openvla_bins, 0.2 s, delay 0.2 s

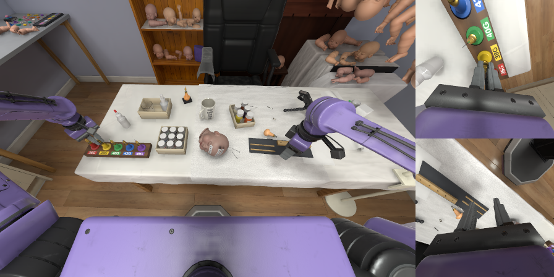R 303 50 523, 1 53 85, -70 61 -37, 40. L -519 10 658, 0 53 85, -59 69 -43, 10. Base. Head 0 58. Camera 652, 0 -53 -85

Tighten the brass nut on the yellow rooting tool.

128 128 128 128 128 128 108 128 129 128 129 176 202 1 128 128 128 128 128
